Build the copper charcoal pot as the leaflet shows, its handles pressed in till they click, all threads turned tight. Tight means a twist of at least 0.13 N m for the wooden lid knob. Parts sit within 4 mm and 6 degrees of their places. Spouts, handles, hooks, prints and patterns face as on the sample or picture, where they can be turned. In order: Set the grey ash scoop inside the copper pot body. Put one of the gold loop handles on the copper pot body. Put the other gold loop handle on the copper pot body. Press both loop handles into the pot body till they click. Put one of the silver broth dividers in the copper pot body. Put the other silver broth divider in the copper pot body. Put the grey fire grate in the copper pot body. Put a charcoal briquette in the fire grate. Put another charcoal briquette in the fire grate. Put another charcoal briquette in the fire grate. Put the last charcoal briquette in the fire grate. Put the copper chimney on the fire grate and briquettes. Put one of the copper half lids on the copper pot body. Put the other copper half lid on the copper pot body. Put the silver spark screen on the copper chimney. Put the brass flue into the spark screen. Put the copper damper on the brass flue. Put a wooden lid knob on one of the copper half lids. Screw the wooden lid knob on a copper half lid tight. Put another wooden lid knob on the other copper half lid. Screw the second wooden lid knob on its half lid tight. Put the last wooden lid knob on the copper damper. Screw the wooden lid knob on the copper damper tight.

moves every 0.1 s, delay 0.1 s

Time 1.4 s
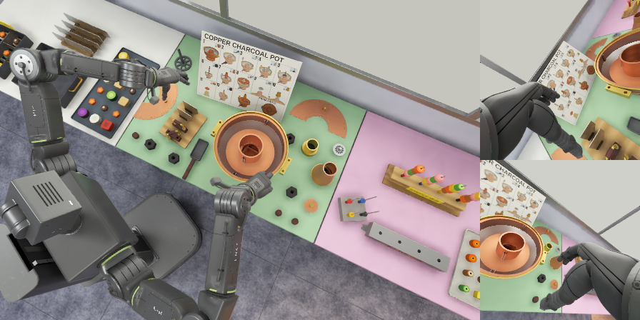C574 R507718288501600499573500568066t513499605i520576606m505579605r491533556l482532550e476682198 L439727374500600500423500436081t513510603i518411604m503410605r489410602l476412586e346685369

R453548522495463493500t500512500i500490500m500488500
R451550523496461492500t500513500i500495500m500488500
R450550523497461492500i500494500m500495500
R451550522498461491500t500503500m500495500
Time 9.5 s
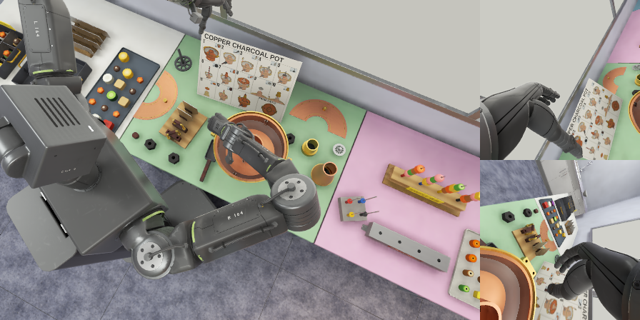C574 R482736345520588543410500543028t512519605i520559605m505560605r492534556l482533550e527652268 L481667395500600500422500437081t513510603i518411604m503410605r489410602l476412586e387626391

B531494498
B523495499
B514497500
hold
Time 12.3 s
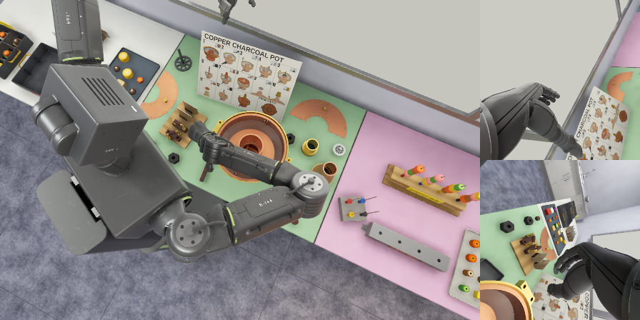C574 R462746337520585548408500539028t512519605i520559605m505560605r492534556l482533550e537689273 L494667402500600500422500437081t513510603i518411604m503410605r489410602l476412586e401626399

R491564470502497499500
R493565471502498499500
R494565472502497499500
R496565473502498499500
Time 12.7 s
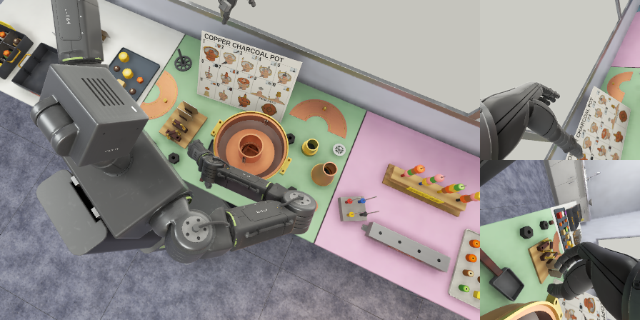C574 R459765329520584551407500536028t512519605i520559605m505560605r492534556l482533550e533702265 L495667402500600500422500437081t513510603i518411604m503410605r489410602l476412586e401626399

R496564476503498499500
R498558481502498499500e478530475
R498550487e480524483
R500538495e485517493
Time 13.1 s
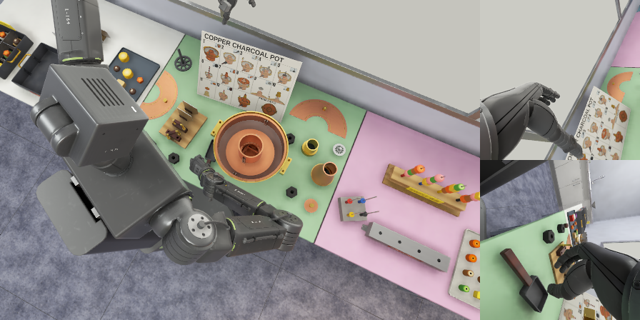C574 R458788321519582554406500534028t512519605i520559605m505560605r492534556l482533550e524717253 L495667402500600500422500437081t513510603i518411604m503410605r489410602l476412586e401626399

R502528501501499500500e488512499
R502516503e493506502
Re497502502
hold
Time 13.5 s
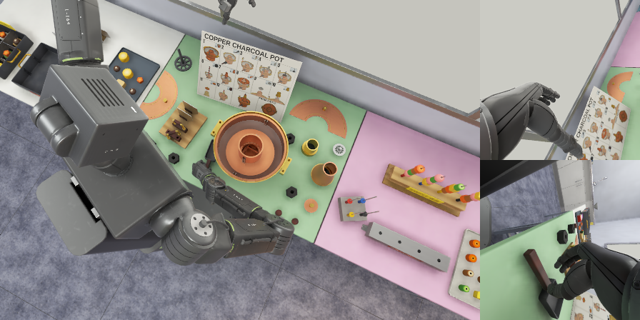C574 R458797321519582554406500533028t512519605i520559605m505560605r492534556l482533550e521719252 L495667402500600500422500437081t513510603i518411604m503410605r489410602l476412586e401626399

hold
hold
R501504503
R502509507500501499500
R503513509
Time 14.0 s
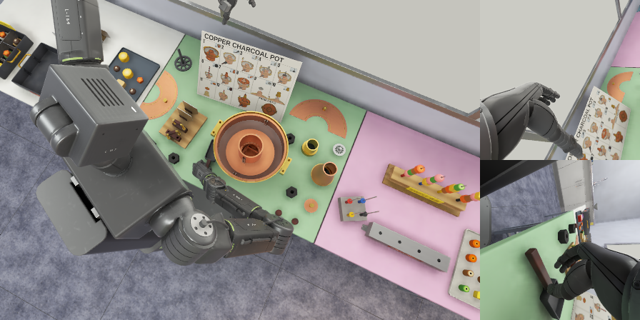C574 R459798322519582554405500533028t512519605i520559605m505560605r492534556l482533550e521720253 L495667402500600500422500437081t513510603i518411604m503410605r489410602l476412586e401626399

R503514510
R503514509
R503512508
R502508504
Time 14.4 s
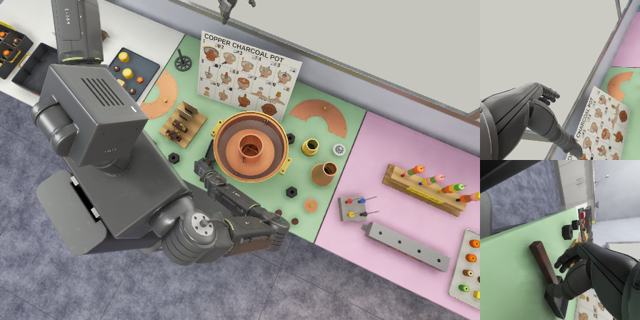C574 R460802325520582554406500533028t512519605i520559605m505560605r492534556l482533550e518722255 L495667402500600500422500437081t513510603i518411604m503410605r489410602l476412586e401626399

R500504502
hold
hold
hold
